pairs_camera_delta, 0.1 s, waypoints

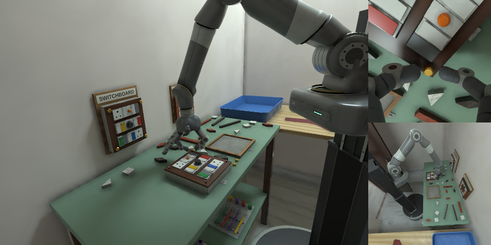R 36 128 894, 13 94 32, -99 9 14, 25, tips 0 -25 159, 30 124 158, 0 23 161, -30 124 157. Base. Camera 1291, -8 -94 -33

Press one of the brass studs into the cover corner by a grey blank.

position x=+2 y=-5 z=+0 rotation rx=+0.4 ry=-0.4 rz=+2.8 grip=-3 thumb thumb_x=+0 thumb_y=+1 thumb_z=+0 index index_x=+0 index_y=+0 index_z=+0 middle middle_x=+0 middle_y=-2 middle_z=-1 ring ring_x=+0 ring_y=+0 ring_z=+0 | base forward=+0 left=+0 turn_left=+0.0
